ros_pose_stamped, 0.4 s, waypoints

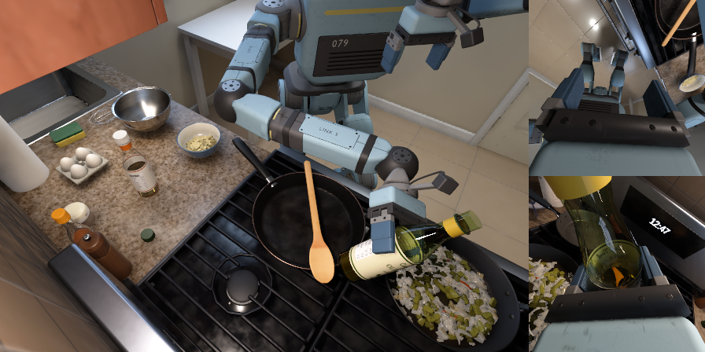R 857 -196 233, 92 -33 -21, -18 -83 53, 62. L 508 -61 379, 0 0 -100, 0 -100 0, 94. Camera 1026 -452 684, -63 9 -77, 14 99 0
right_pose: {position: {x: 0.8574, y: -0.1958, z: 0.2334}, orientation: {x: 0.773, y: 0.089, z: 0.563, w: 0.278}}
right_gripper: {position: 0.0621}
left_pose: {position: {x: 0.5080, y: -0.0606, z: 0.3785}, orientation: {x: -1.000, y: 0.000, z: 0.000, w: 0.000}}
left_gripper: {position: 0.0940}

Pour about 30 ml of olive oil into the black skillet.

right_pose: {position: {x: 0.8438, y: -0.2063, z: 0.2366}, orientation: {x: 0.773, y: 0.091, z: 0.563, w: 0.280}}
right_gripper: {position: 0.0521}
left_pose: {position: {x: 0.5076, y: -0.0607, z: 0.3787}, orientation: {x: -1.000, y: -0.001, z: 0.000, w: 0.000}}
